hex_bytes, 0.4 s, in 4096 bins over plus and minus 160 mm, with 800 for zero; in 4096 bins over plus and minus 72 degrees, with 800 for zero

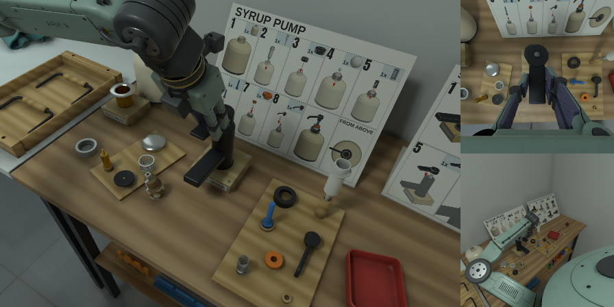R -17 383 433, 22 91 36, 85 0 -53, 29. Camera 589, 4 73 68, 100 -5 0

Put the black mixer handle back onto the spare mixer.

87579A906800800800FF2
